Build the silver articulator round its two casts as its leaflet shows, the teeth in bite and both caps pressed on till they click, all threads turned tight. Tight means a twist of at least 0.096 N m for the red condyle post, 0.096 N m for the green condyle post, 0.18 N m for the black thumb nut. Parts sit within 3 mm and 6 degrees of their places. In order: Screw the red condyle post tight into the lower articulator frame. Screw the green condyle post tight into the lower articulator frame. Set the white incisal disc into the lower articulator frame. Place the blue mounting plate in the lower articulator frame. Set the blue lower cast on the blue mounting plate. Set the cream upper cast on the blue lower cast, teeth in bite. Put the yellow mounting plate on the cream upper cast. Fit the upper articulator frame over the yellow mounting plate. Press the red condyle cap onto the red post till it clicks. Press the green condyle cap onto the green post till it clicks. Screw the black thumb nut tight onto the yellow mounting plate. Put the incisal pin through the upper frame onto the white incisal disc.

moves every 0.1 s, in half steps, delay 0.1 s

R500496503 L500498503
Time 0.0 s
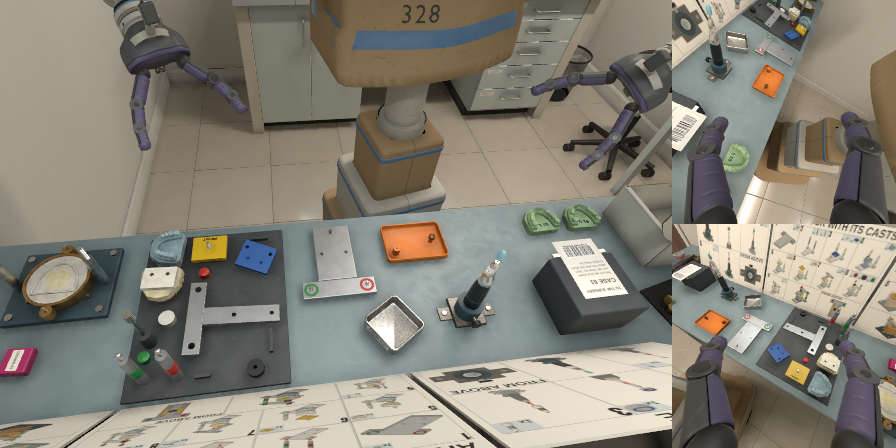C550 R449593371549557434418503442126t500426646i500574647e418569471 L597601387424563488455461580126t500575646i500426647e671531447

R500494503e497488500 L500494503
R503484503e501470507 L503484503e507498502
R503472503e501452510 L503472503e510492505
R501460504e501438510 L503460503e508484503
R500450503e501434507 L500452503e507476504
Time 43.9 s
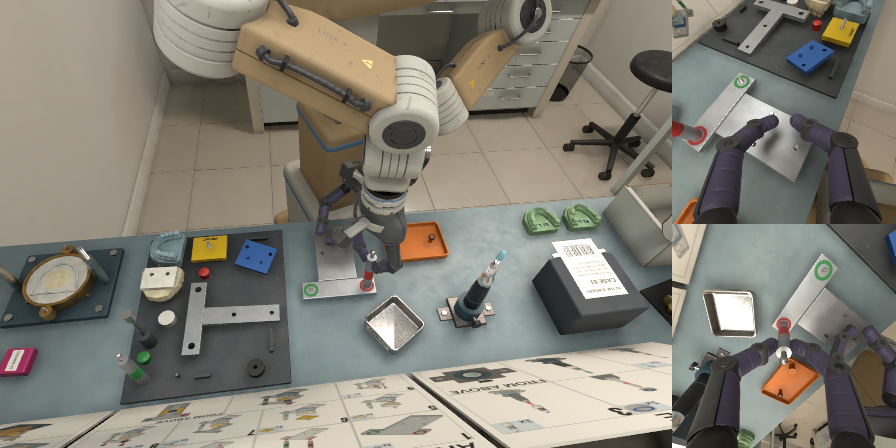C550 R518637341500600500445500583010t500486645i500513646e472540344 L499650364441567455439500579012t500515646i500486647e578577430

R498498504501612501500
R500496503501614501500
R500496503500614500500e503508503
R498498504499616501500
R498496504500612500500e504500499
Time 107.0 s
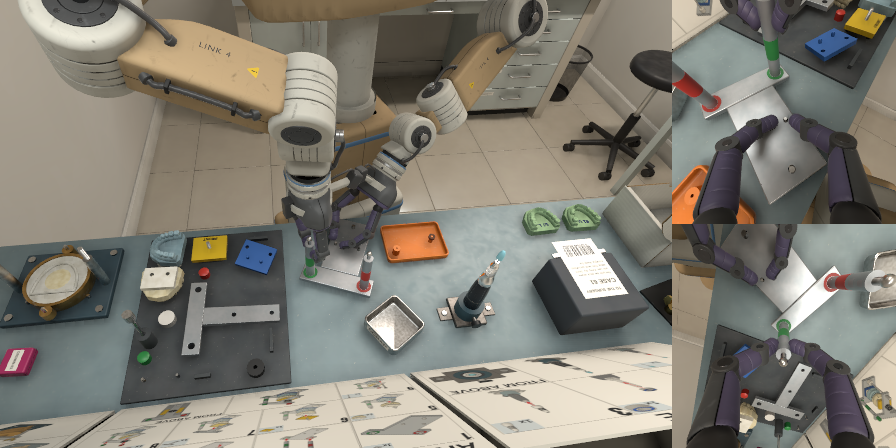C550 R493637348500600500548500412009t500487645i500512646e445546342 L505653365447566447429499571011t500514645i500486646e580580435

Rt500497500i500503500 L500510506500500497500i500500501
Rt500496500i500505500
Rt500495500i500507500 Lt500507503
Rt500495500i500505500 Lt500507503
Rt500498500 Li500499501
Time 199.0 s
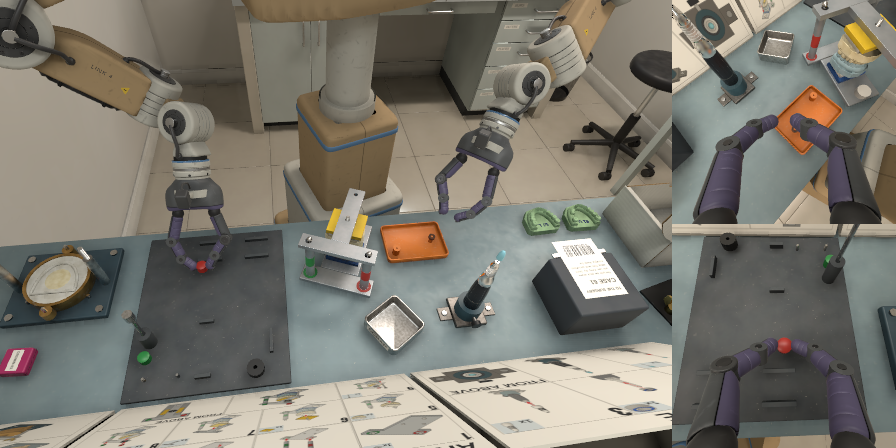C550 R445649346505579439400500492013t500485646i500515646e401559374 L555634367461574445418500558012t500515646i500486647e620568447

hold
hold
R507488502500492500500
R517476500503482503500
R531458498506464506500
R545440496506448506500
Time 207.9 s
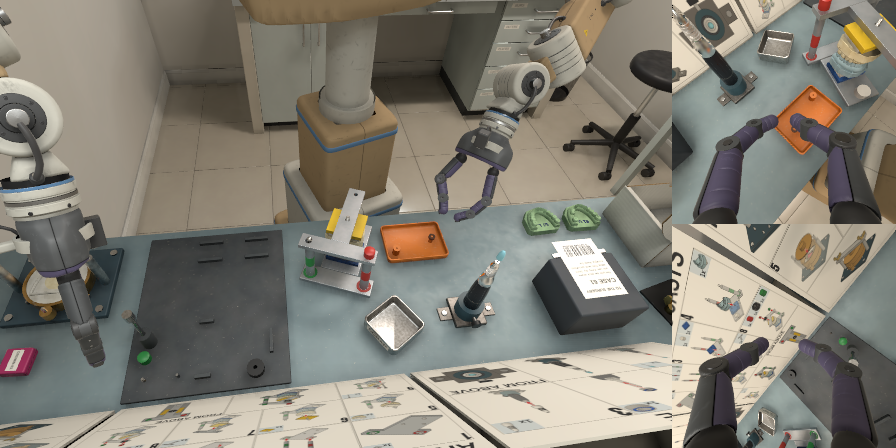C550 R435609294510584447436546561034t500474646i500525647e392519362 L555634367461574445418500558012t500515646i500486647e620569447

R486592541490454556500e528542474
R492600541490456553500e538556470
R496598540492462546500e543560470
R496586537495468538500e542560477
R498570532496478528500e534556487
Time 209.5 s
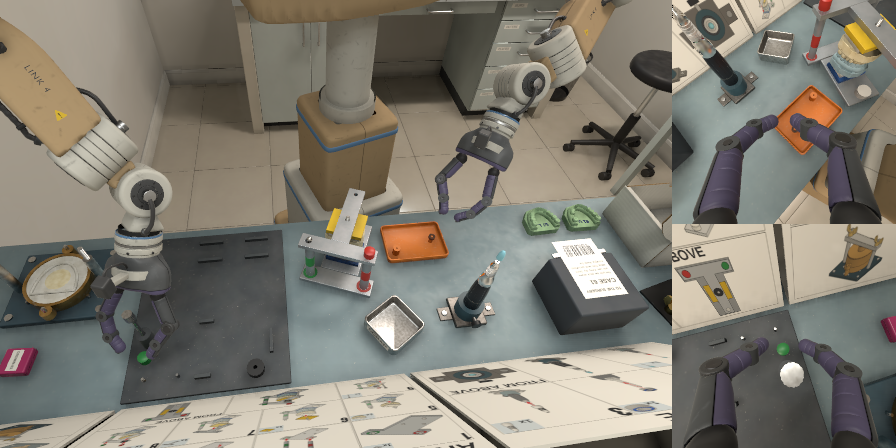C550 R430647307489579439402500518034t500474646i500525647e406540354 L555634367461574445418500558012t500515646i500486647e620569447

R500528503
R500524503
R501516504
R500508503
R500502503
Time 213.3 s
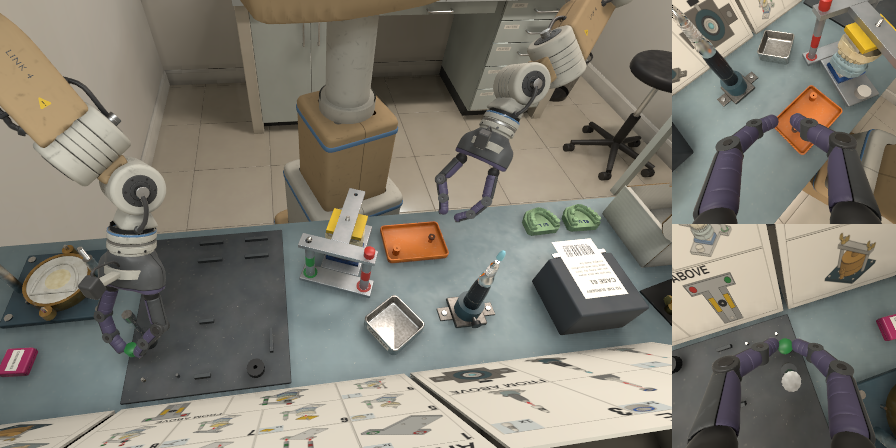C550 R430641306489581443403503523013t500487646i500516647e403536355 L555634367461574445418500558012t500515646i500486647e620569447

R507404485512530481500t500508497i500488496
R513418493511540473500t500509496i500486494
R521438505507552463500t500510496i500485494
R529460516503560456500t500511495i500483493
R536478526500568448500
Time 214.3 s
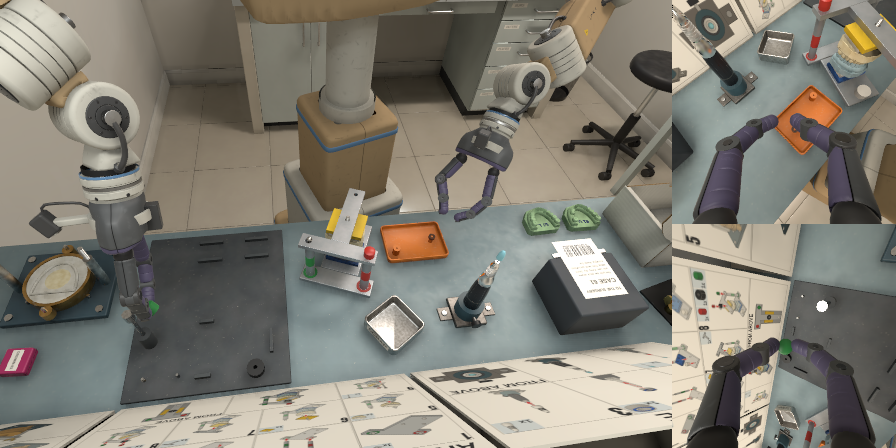C550 R444618311507589456484545588012t500487646i500516647e394526361 L555634367461574445418500558012t500515646i500486647e620569447

R543496537516578441500
R544496535519578441500
R544494535521576441500e496496504
R543494537524578438500
R543496537529576440500
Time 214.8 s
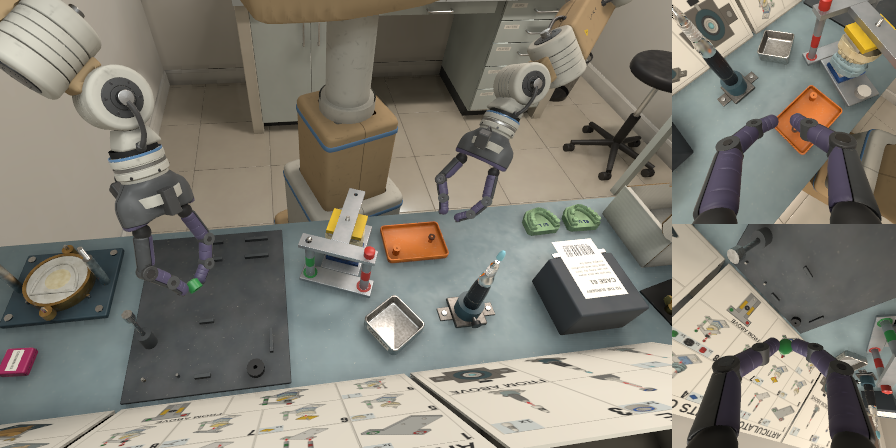C550 R455617320524587458564518574012t500487646i500516647e392526363 L555634367461574445418500558012t500515646i500486647e620569447

R544498538533574441500
R546496537535574444500
R546498539538574447500
R547500541544574450500
R548502542548574455500
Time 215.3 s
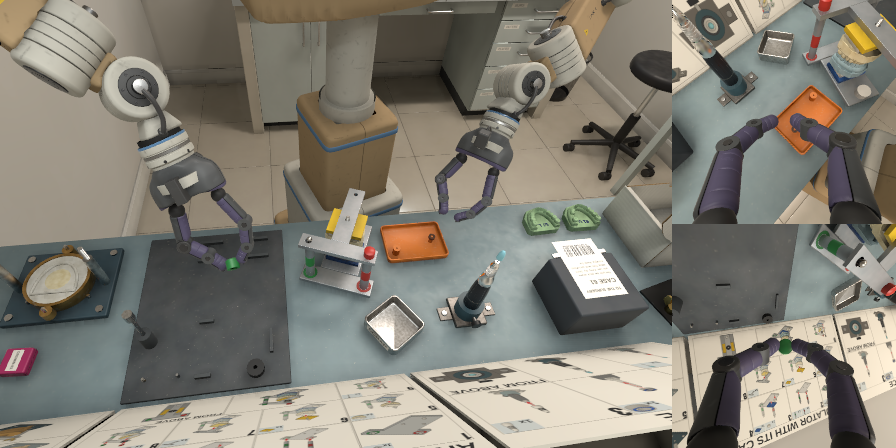C550 R467617329540583461592462513012t500487646i500516647e392527364 L555634367461574445418500558012t500515646i500486647e620569447

R550504544552574459500
R551506545555574462500
R550506547555574465500
R551504545556576466500
R547506544556576469500e532520475
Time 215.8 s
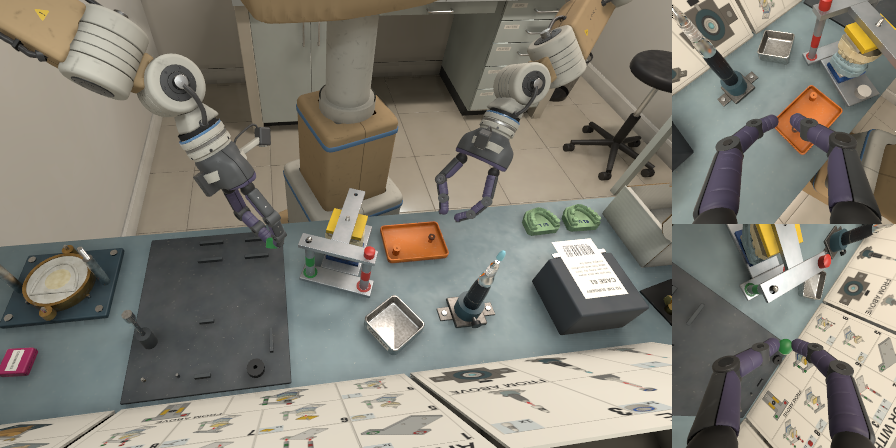C550 R480619340547583470555446437012t500487646i500516647e397533360 L555634367461574445418500558012t500515646i500486647e620569447

R544508541557576470500
R539510532555574470500
R528514523549572470500
R517516515539564474500
R506514506529552478500
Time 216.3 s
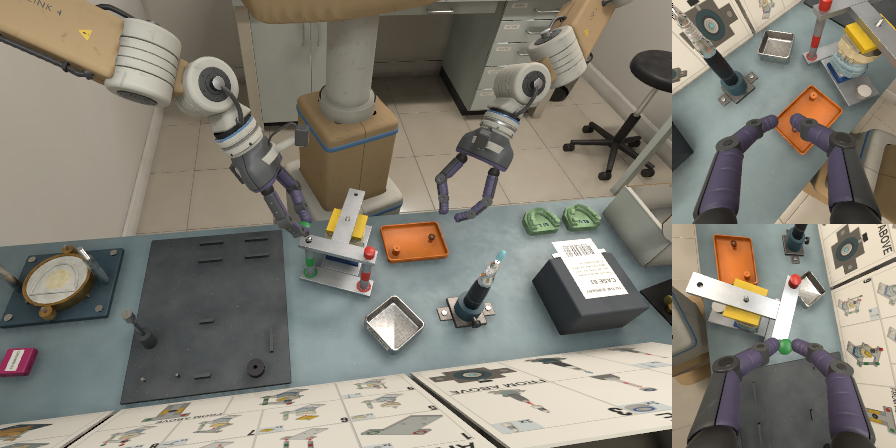C550 R491622349552582478487482403012t500487646i500516647e402539357 L555634367461574445418500558012t500515646i500486647e620569447

R501510501517534483500
R499506499509522489500
Rt500509497i500486495
R500498500501504499500t500506498i500491497
Rt500505498i500492497
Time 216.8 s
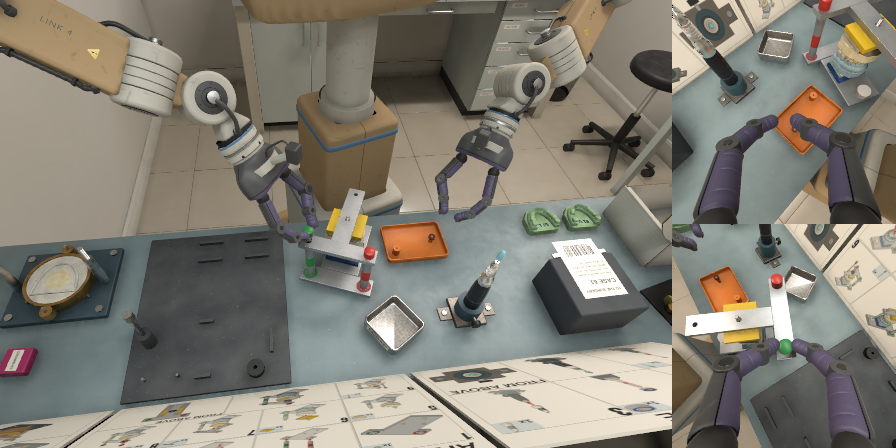C550 R491625348556579474458500409012t500487646i500516647e402542359 L555634367461574445418500558012t500515646i500486647e620569447

Rt500505498
Rt500506498i500490497
R501498504t500510496i500485494
R503500503t500511495i500484493
R503504503499502501500i500484493
R503506503
R503510503
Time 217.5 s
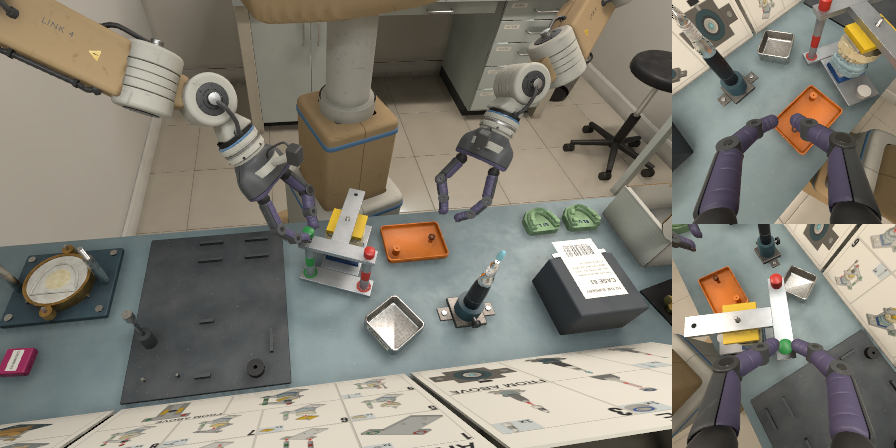C550 R492626348555579474457500410012t500487646i500515646e402543359 L555634367461574445418500558012t500515646i500486647e620569447

R501512501
R501514501
R501514504
R500512506t500512495i500482493
R498512504500500503500t500514494i500478491
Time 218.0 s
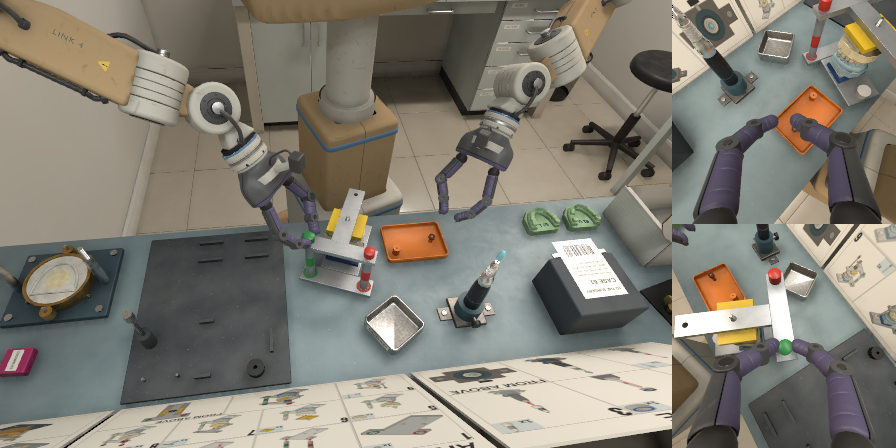C550 R492629348555579474457500410012t500487645i500516646e403545359 L555634367461574445418500558012t500515646i500486647e620569447

R498512504t500516493i500475489
Rt500518492i500472487
Rt500520490i500470485
Rt500522489i500467483
hold
R497510506t500520490i500469485
R497506506t500518492i500473488
R497500506t500516493i500476490
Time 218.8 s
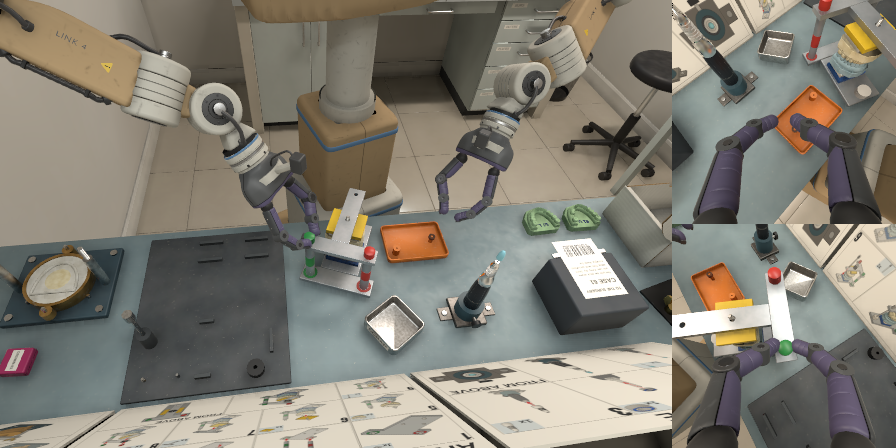C550 R492629348555579473457499410011t500488645i500515645e404546359 L555634367461574445418500558012t500515646i500486647e620569447

R497496506t500514494i500478491
R498492504t500513495i500479492
Rt500512495i500480492
Rt500510496i500483494
Rt500511495i500482493
hold
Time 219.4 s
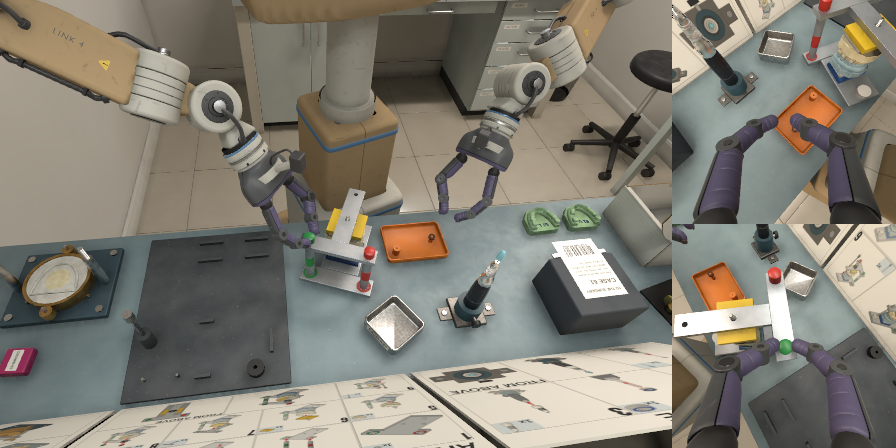C550 R492628348554580474457500410013t500487646i500516647e403545359 L555634367461574445418500558012t500515646i500486647e620569447

Rt500509497i500486495
Rt500503499i500495499
Rt500499500i500501500
Rt500497500i500503500
Rt500495499i500505499
Rt500492499i500505499
Rt500494500i500503500
Ri500501500
R500496503i500499500
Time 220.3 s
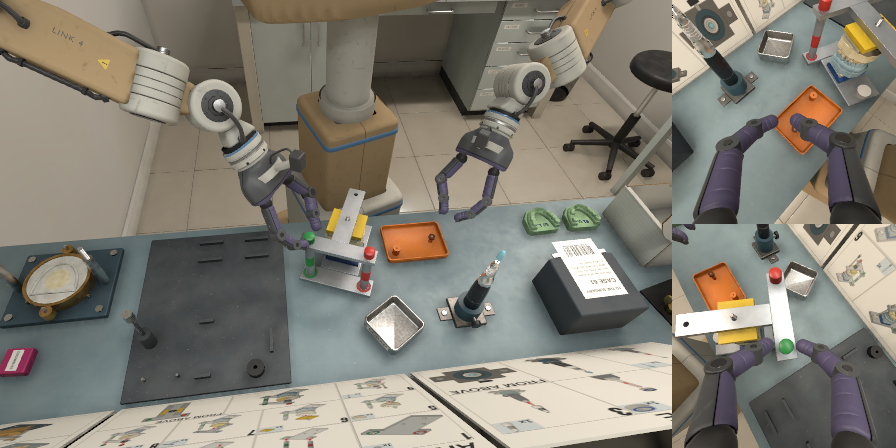C550 R492628348554580474457500410026t500479645i500522646e403545359 L555634367461574445418500558012t500515646i500486647e620569447

R500494503
R500490503
R501480501
R500470500500498500500t500494500i500506500
R497460494496492504500t500492500i500508500
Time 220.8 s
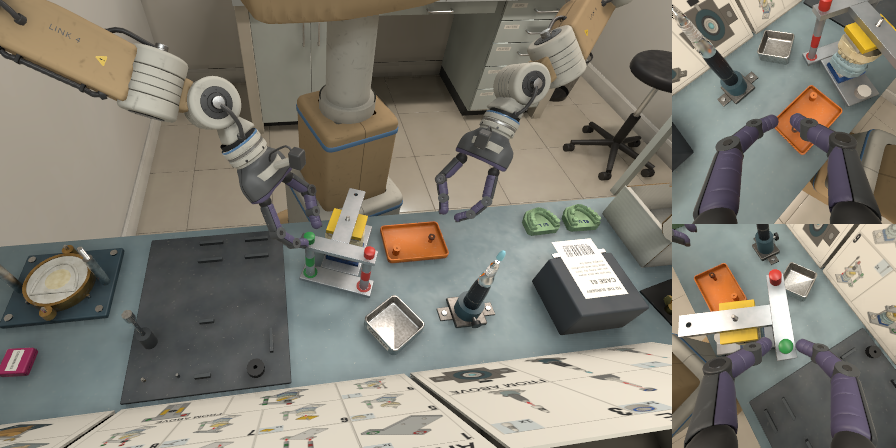C550 R492626348554580474457500410027t500478646i500521646e403544359 L555634367461574445418500558012t500515646i500486647e620569447

R495456491491484508500
R495458486483470514500e502464484
R493464481474456519500
R492478480465440527500
R492490480462428533500
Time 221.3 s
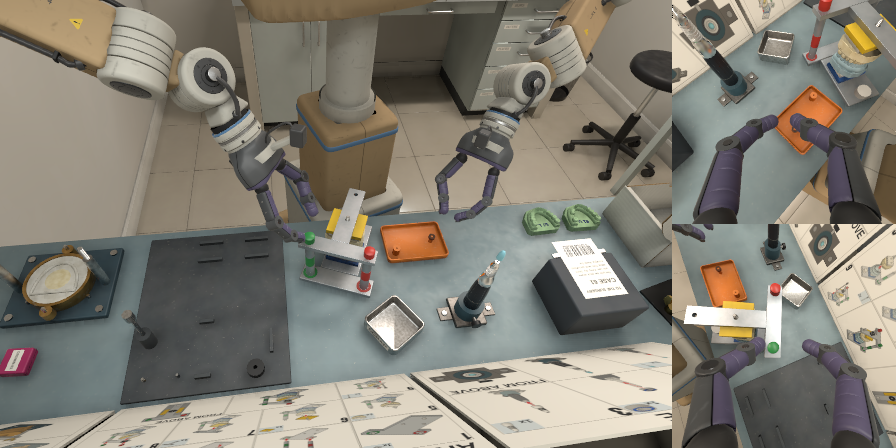C550 R491617345552581475477485404042t500470646i500529646e401536357 L555634367461574445418500558012t500515646i500486647e620568447

R492494477461422534500
R492496477462420533500
R492496480464418532500
R494496479464416532500
R494496479467418532500e528482474
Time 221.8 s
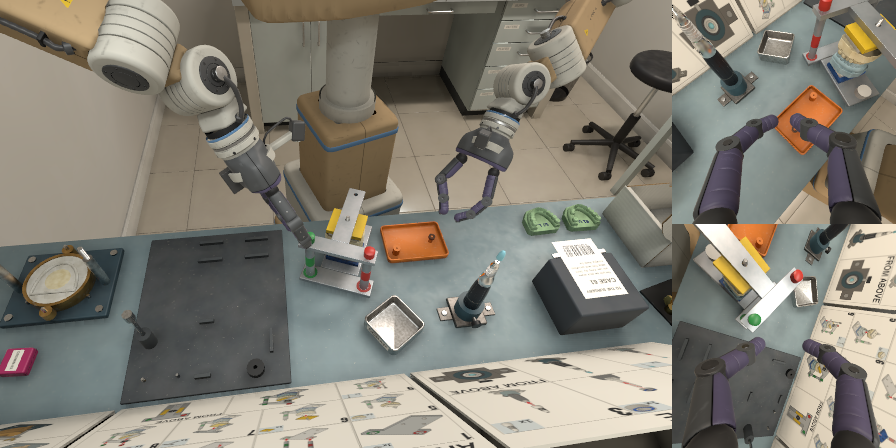C550 R488616339544587480549457424042t500470646i500529646e405533352 L555634367461574445418500558012t500515646i500486647e620568447

R491496479468418530500
R491496479470414529500
R492498480474414528500
R494498479474412528500
R492496477475410526500
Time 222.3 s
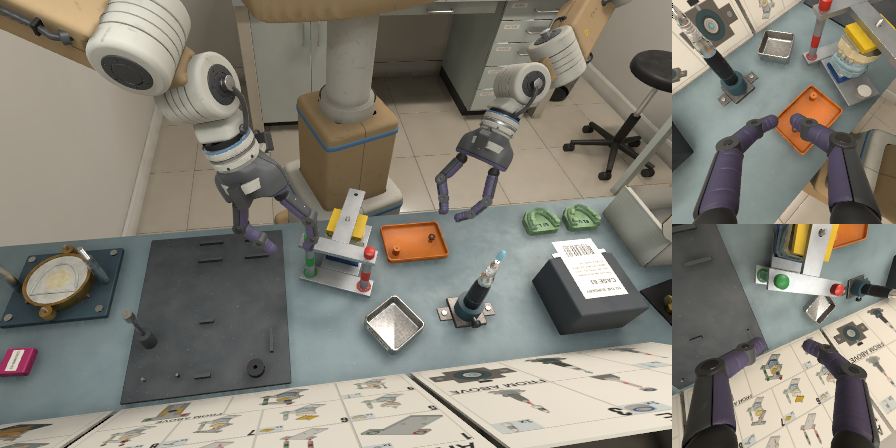C550 R485616333535592484593464494042t500470646i500529646e411529347 L555634367461574445418500558012t500515646i500486647e620568447

R492496480477410525500e529482481
R492496480480410525500e533480480
R492496480481410524500e534482481
R494496479482408522500e537482481
R491498479484410521500
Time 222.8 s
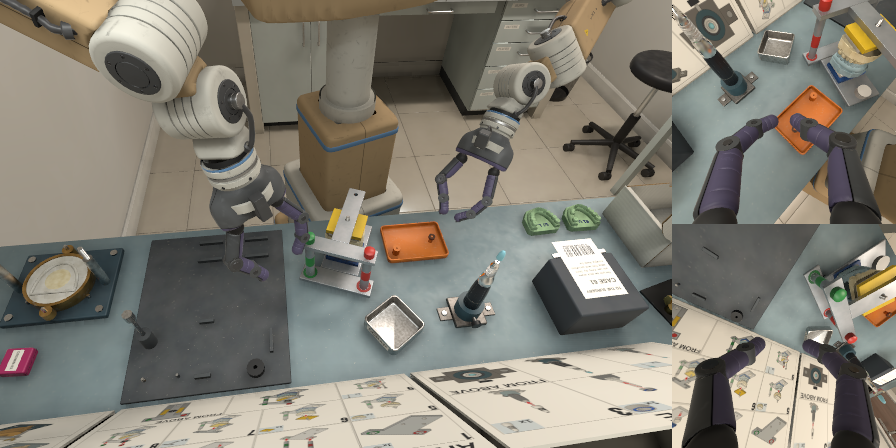C550 R483616326524596490570490571042t500470646i500529646e418525343 L555634367461574445418500558012t500515646i500486647e620568447

R492496477487406521500
R492496477488404519500
R494496479490406518500
R492498480492408518500
R492496480494406517500
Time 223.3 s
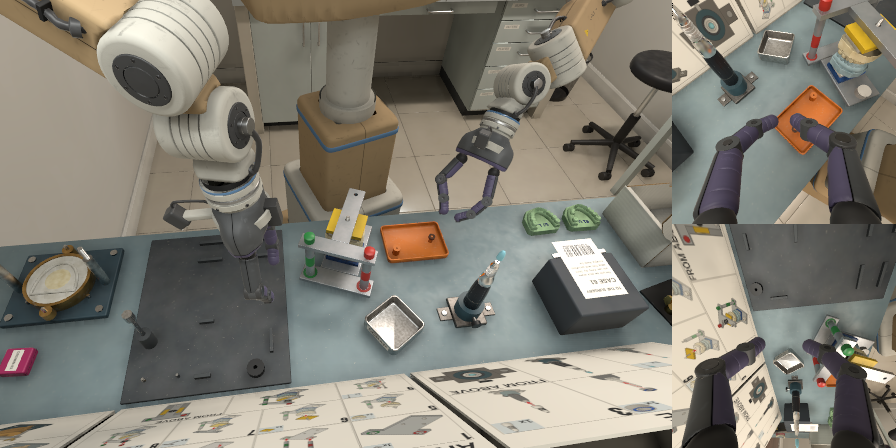C550 R481616320514599495494506600042t500470646i500529646e426521340 L555634367461574445418500558012t500515646i500486647e620569447

R491498479495406515500e544480488
R492502477497410514500
R492514477500422511500
R491528479501436510500
R489550474501452507500
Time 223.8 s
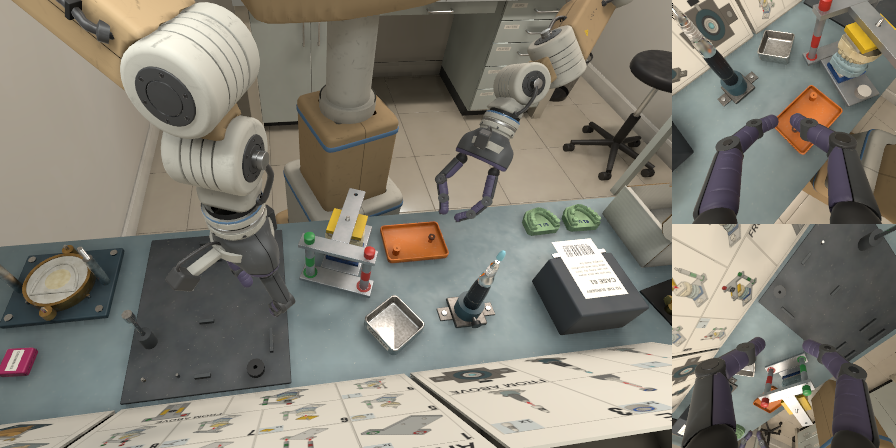C550 R478617314503600499424503565042t500470646i500529646e436517337 L555634367461574445418500558012t500515646i500486647e620569447

R488566473500470503500
R488578473499484501500
R488582476
R491572481
R493552487
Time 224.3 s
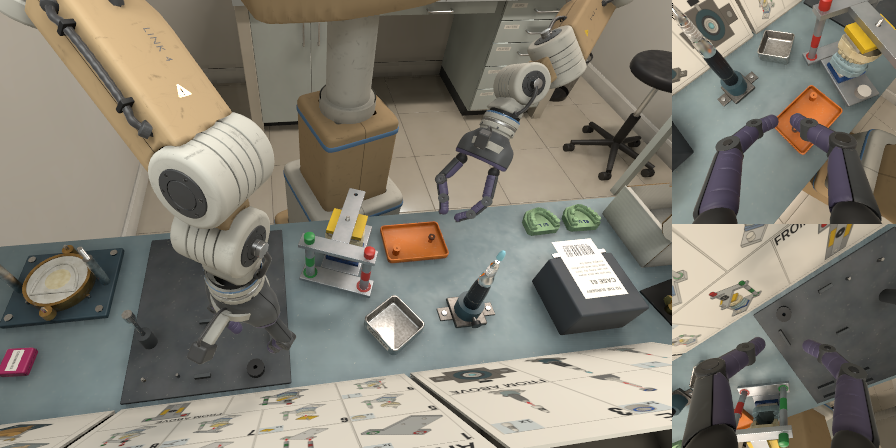C550 R475635306499600501409499542042t500470646i500529646e447529337 L555634367461574445418500558012t500515646i500486647e620569447

R496532493
R497520497
hold
hold
hold
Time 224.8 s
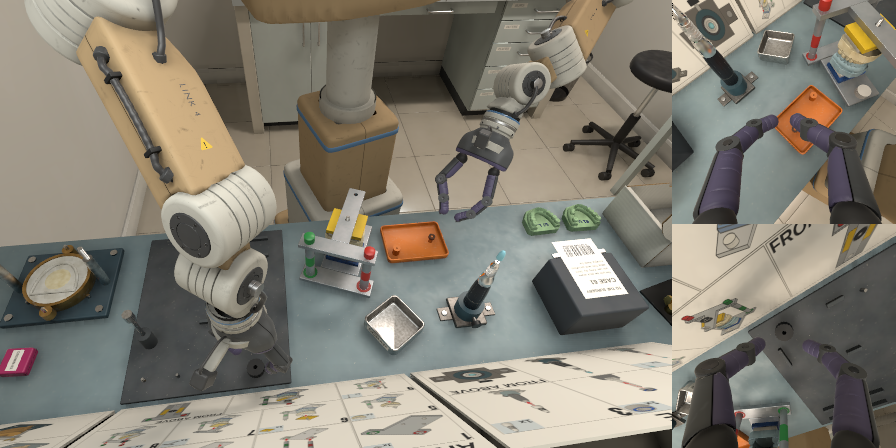C550 R474645303500600501410499543042t500470646i500529646e452537339 L555634367461574445418500558012t500515646i500486647e620569447

hold
hold
R498496504
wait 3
R498502504
R497508503
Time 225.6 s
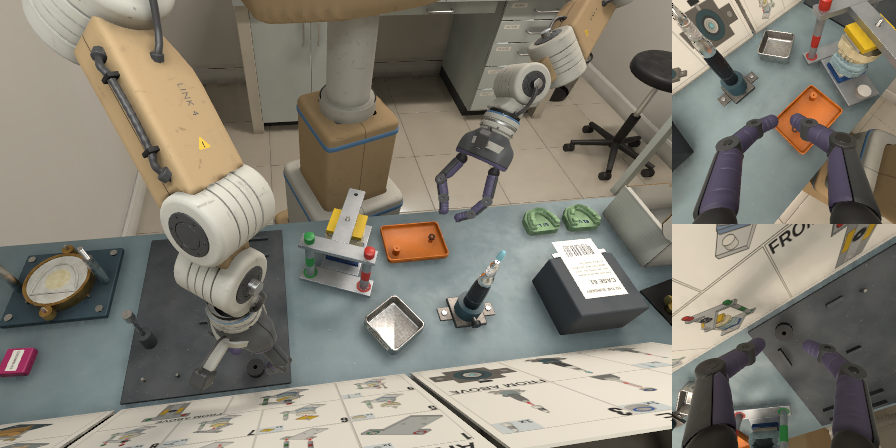C550 R474644303500600500410500543042t500470646i500529646e452537339 L555634367461574445418500558012t500515646i500486647e620569447

R497518503
R498526504499500499500
R500528503
R500524503
R500516503
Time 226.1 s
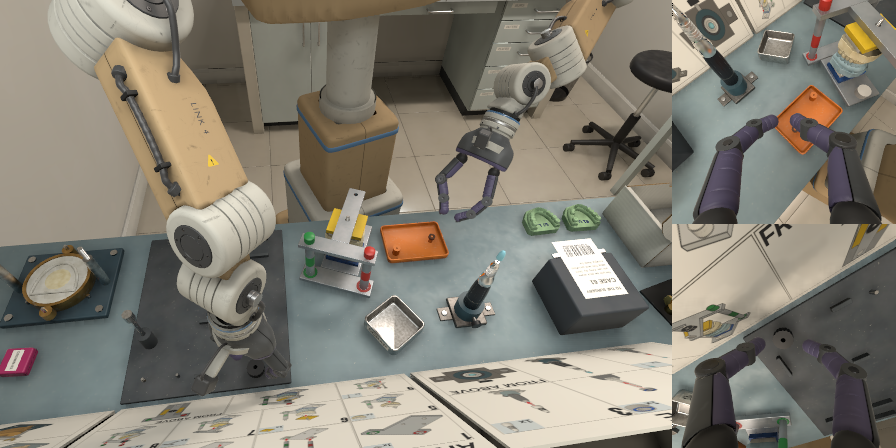C550 R473650303500600500410500543042t500470646i500529646e454542341 L555634367461574445418500558012t500515646i500486647e620569447

R501508504
Re510516507
hold
hold
R498496504t500505500i500495500
